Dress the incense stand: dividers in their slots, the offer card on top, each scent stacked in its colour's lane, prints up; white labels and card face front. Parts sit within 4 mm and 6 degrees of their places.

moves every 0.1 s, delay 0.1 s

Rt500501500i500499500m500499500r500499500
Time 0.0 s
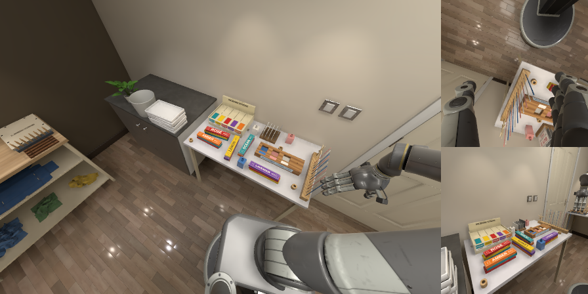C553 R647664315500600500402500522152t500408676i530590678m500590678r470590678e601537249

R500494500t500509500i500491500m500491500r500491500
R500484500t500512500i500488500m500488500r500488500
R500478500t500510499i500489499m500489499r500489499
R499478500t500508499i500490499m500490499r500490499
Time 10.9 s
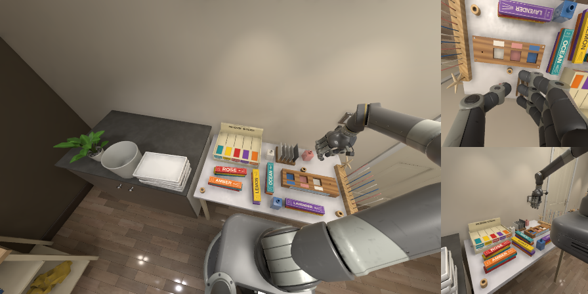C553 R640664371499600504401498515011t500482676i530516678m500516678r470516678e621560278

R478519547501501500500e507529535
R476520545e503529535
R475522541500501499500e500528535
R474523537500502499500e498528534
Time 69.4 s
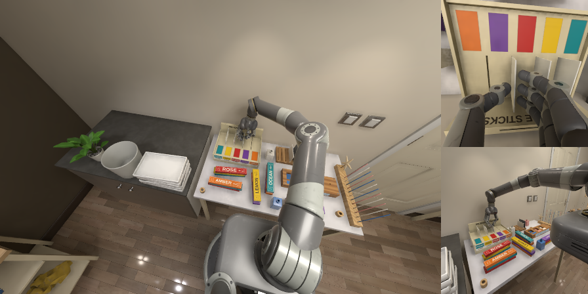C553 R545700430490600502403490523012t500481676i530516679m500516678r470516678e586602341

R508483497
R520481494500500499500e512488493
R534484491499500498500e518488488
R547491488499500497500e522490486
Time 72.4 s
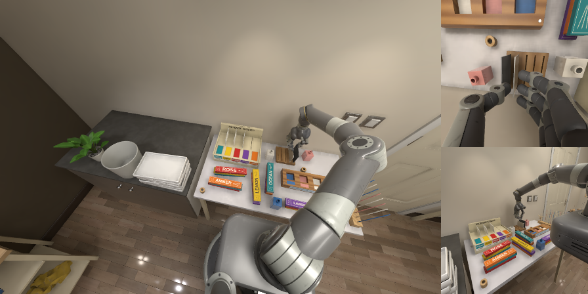C553 R630700409513599497403514522012t500481676i530516679m500516678r470516678e615596319

R500526501
R500520501501499499500e502514502
R499513500
R499509499
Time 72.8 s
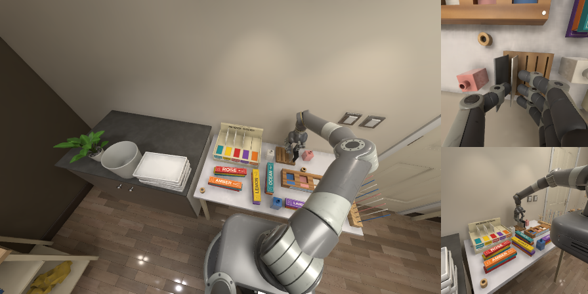C553 R630711409514599497403514521012t500481676i530516679m500516678r470516678e615603321

R499505500500500500500
R500503500
hold
Rt500500501
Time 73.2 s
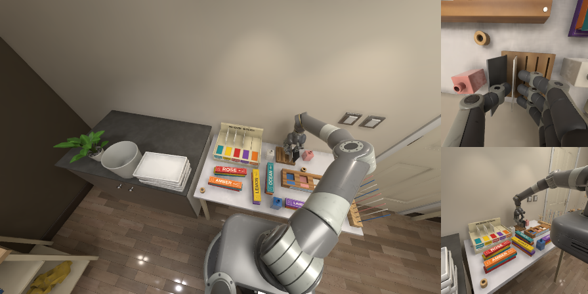C553 R630713409514599497403514521011t500481675i530516679m500516678r470516678e615604321

Rt500504500i500494499m500496500r500495500
hold
Rt500505500i500494500m500496500r500495500
Rt500504500i500496500m500496500r500495500
R500500500t500504500i500496500m500496500r500495500
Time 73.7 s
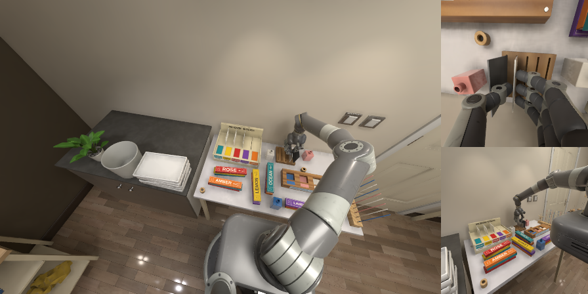C553 R630713409514599497403514521003t500486676i530510678m500512678r470511678e615605321

R499500500t500499500i500501500m500496500
Rt500502499i500498499m500500499r500498499
Rt500507497i500496498m500499499r500497498
Rt500512495i500494497m500497498r500495497
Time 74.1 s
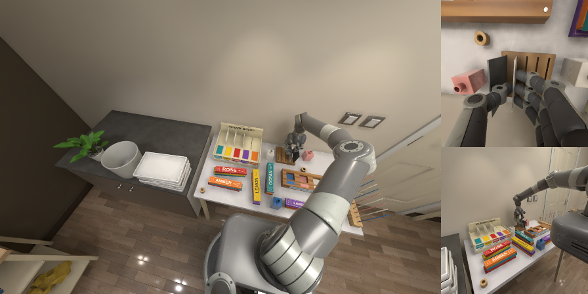C553 R630713409514599497403514521001t500485676i530510678m500510678r470509679e615604321

Rt500512495i500494498m500496499
hold
Rr500494498
Rm500496498
Ri500493497
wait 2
R500499500
R501496500500500502500
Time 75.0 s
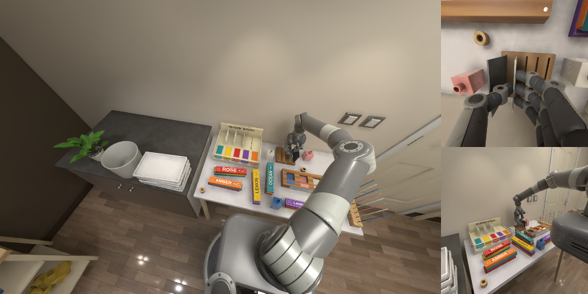C553 R630713409514599497403514521000t500487675i530509678m500510677r470509678e615605321

R501491500501500505500
R500486500502500507500
R500480500502500508500
R500473500501500507500
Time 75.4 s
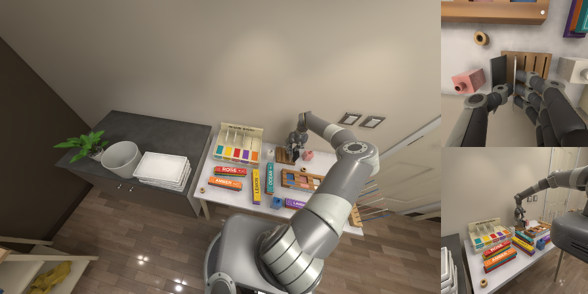C553 R630710409507600499403507522000t500488675i530509678m500510677r470509678e617604319

R498465500501500504500e504484491
R498461500501500502500e502480492
R498464500e499482496
R499474501
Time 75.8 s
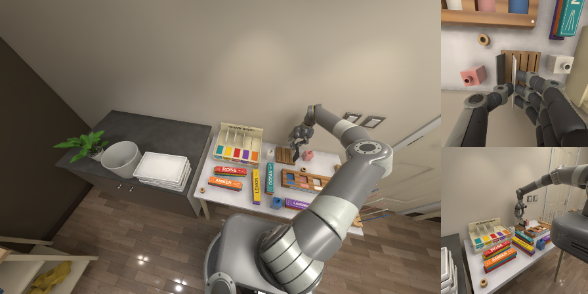C553 R629695409500600501402500522000t500488675i530509678m500510677r470509678e619597315

R499487501
R500495500
hold
hold
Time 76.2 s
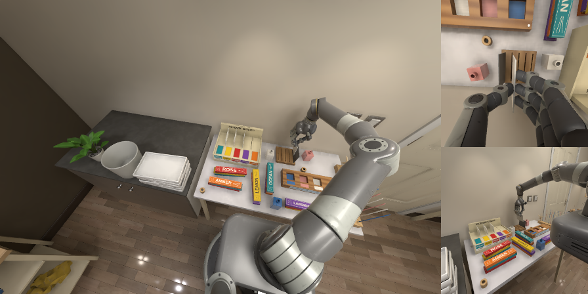C553 R629688409500600500402500522000t500488675i530509678m500510677r470509678e618593314

hold
R498500499
R495498498
R486494496
R474491495
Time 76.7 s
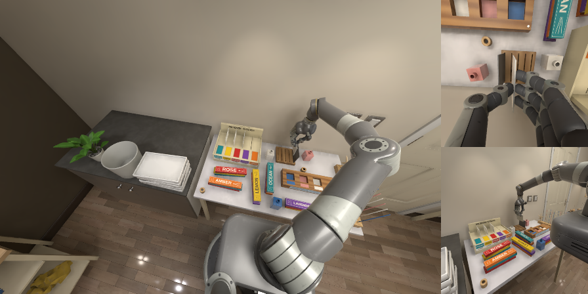C553 R627687409500600500402500522000t500488675i530509678m500510677r470509678e618591313

R459490495501500501500
R447490498501500502500e497487497
R440493504501500502500e492492505
R438497511501500502500e487496513
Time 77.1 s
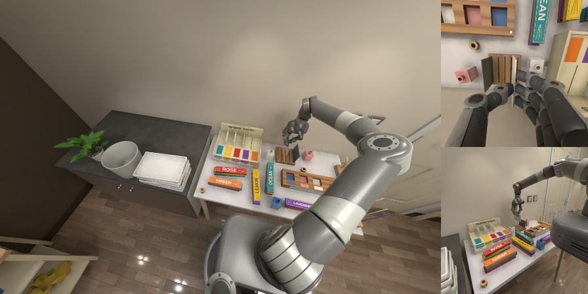C552 R608683408499600502402498522000t500488675i530509678m500510677r470509678e616585313

R438499515501500502500e483499518
R439501516501500502500e481503521
R441503519502500502500e479507524
R445506523502500502500e476510526
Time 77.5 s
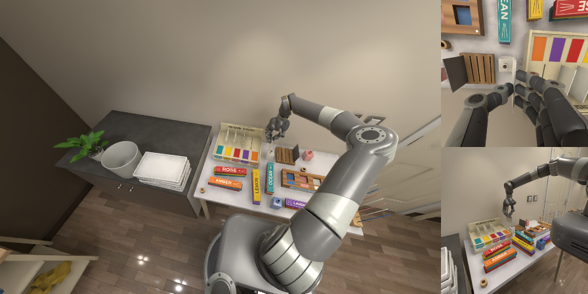C553 R580683414496600504402496522000t500488675i530509678m500510677r470509678e608586322

R453512526e475516526
R464517526501500501500
R478518519501500501500
R489517510
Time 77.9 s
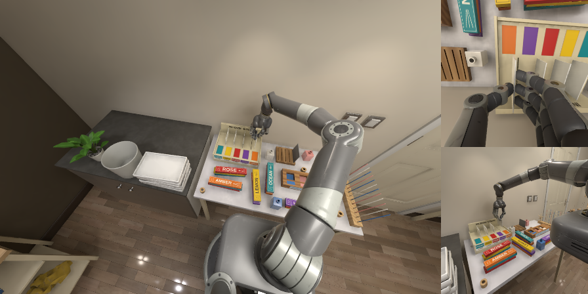C553 R561689425495600505403494522000t500488675i530509678m500510677r470509678e597593333

R497512503
R500508501
Rt500510496r500493497
R500501500501500501500
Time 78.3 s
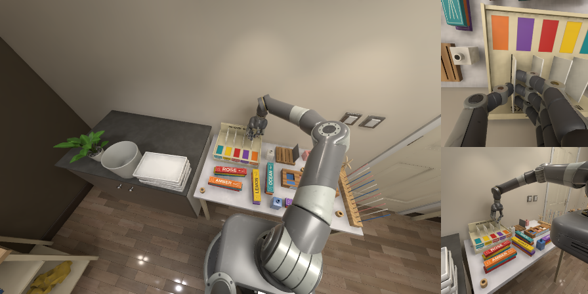C553 R559694427494600505403493522000t500488675i530509678m500510677r470509678e596596334

hold
hold
hold
hold
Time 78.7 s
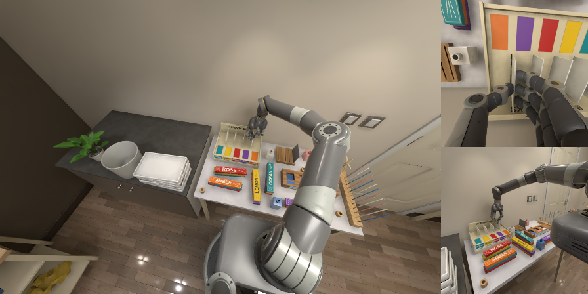C553 R559694427493600506403492522000t500488675i530509678m500510677r470509678e596596334

hold
R501500499
hold
hold
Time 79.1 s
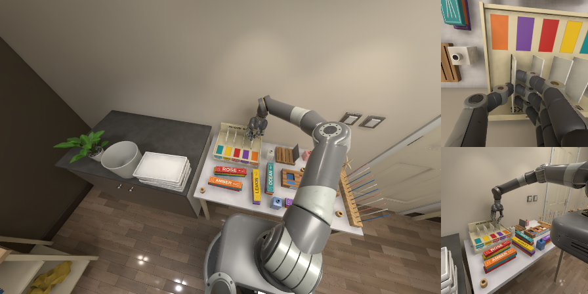C553 R559694426493600506403492522000t500488675i530509678m500510677r470509678e597596334

hold
R502500500
R503501500
R502502499
R501503499
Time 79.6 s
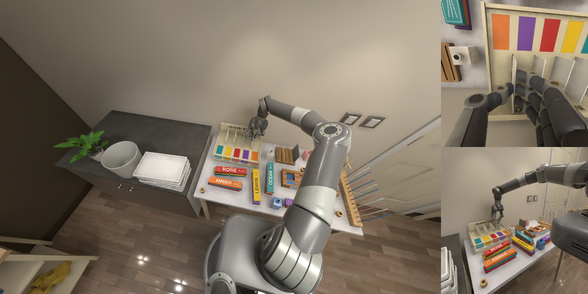C553 R560694426493600506403492522000t500488675i530509678m500510677r470509678e597596334

R500505500
R500506500
R500505499
R500502498
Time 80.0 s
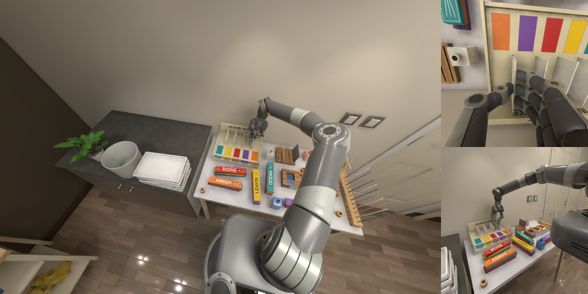C553 R560697426493600506403492522000t500488675i530509678m500510677r470509678e597597334

R500501498
R499501498
R500502500498500500500
R500503502496500500500
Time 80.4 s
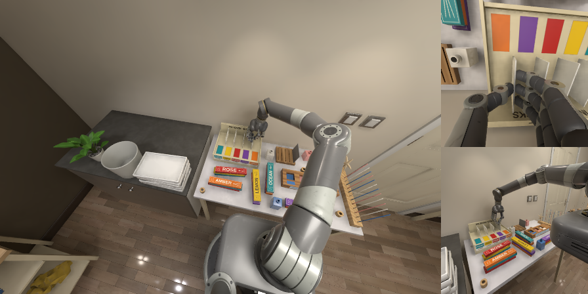C553 R560698426494600505403493522000t500488675i530509678m500510677r470509678e597598334

R500503502
hold
hold
hold
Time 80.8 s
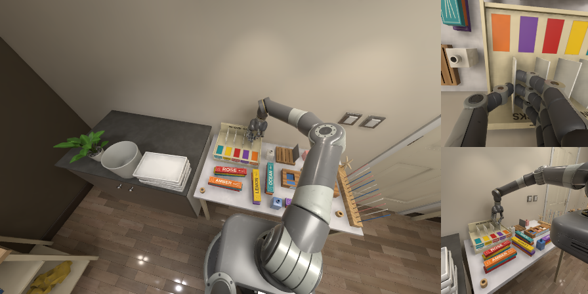C553 R560698426493600503403493522000t500488675i530509678m500510677r470509678e595599335

R500503501499500500500
R500506501
R500506501499500501500
Rt500507497i500495498m500498499r500495498
